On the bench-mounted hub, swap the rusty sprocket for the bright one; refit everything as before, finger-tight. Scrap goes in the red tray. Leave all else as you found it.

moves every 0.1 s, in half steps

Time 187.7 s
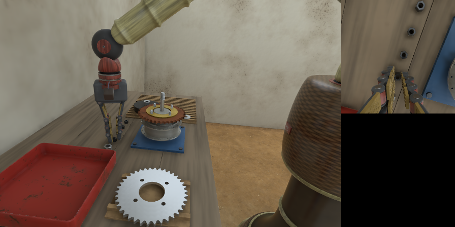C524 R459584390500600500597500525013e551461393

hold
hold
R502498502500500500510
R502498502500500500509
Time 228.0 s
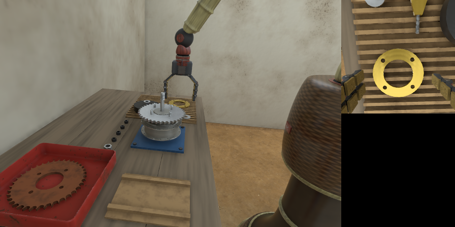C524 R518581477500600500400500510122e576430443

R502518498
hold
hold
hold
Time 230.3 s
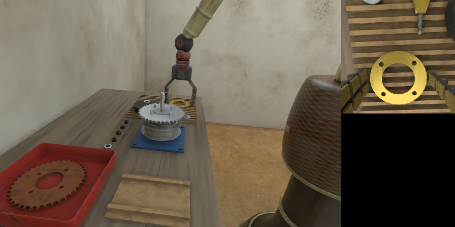C524 R518585476500600500400500510109e575434444

hold
hold
hold
hold
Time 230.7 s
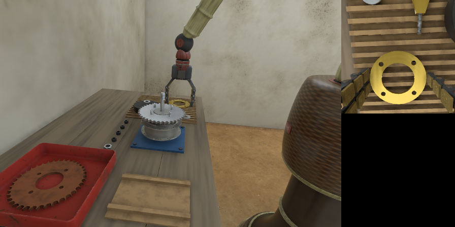C524 R518585476500600500400500510105e575433444

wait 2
R502484500
R502466498
R499438492
R497420480
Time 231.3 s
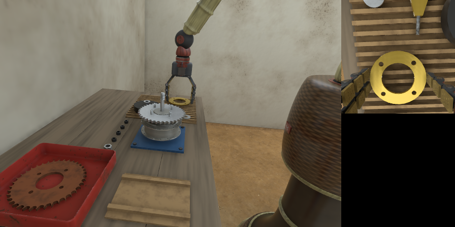C524 R518580476500600500400500510105e577429442

R490418453
R481426426
R477440405
R472446397
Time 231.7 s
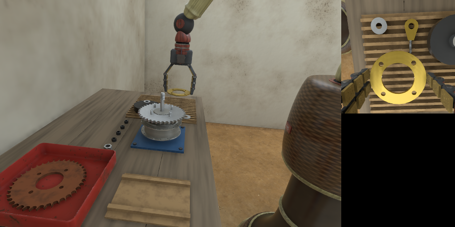C524 R514565463500600500401500510105e580419433

R473450395
R474448397
R476448399
R476448399
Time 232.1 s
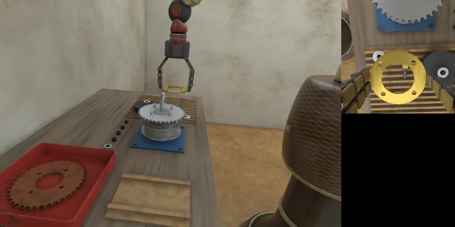C524 R509556442500600500401500510105e581413420

R476448399
R474448399
R474450399
R474450401
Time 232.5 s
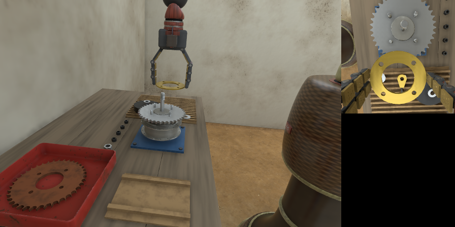C524 R503546421500600500401500510105e582408409

R474450399
R477460403
R483498424500502500500
R490538453
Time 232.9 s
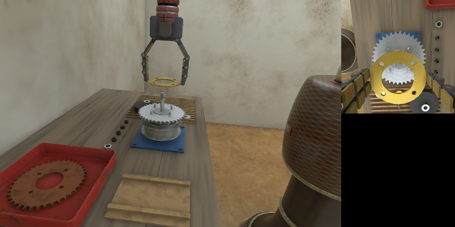C524 R498540402500600501401500511105e582407399

R497554480498500500500
R499548496
R502538502
R507536503
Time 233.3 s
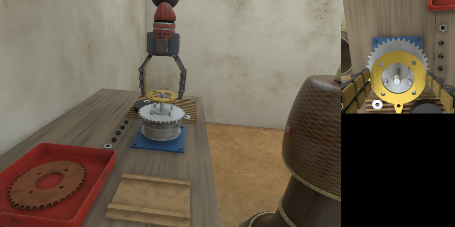C524 R497551399500600500401501511105e577412398

R504534501
R502530502
R500518502
R502504502
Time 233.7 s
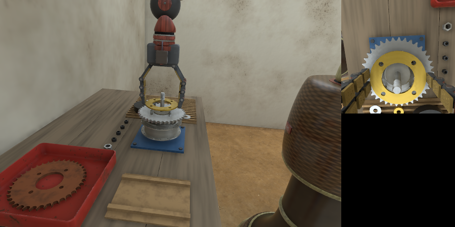C524 R497558399500600500401500511105e574416398

hold
hold
hold
hold
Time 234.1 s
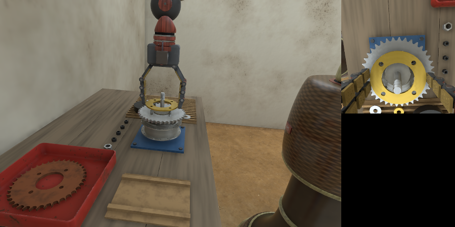C524 R497557399500600500401500511105e574416398

R505496503
hold
hold
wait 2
R502498502
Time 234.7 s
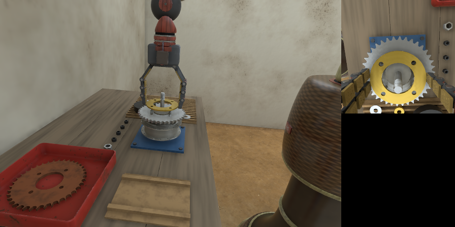C524 R498557399500600500401500511105e574416398

R502502502
R502506502
R502506502
R502506502
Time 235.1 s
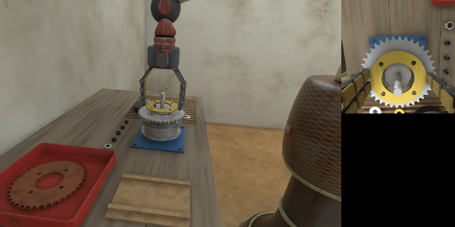C524 R497559400500600500401500511105e573417398

R502504502
R502504502
R502504500
R504506499
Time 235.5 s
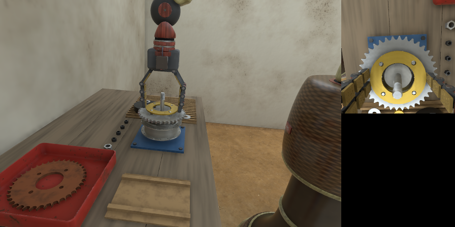C524 R497561400500600500401500511105e573418398

R504506501
R502506502
R502506502
R502504502
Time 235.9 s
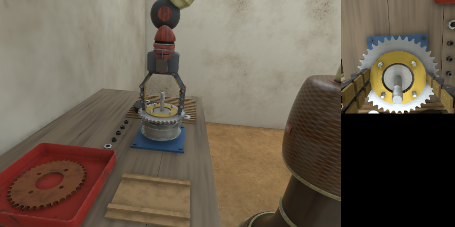C524 R497563399500600500401500511105e572419398

hold
R502494502
hold
hold
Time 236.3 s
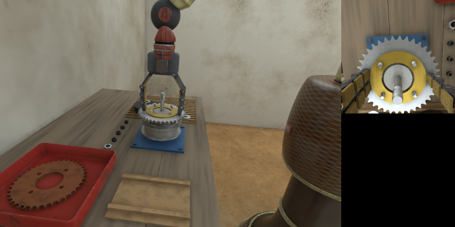C524 R497563400500600500401500511105e572419398

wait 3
R504496501500500500515
hold
hold
R502496500
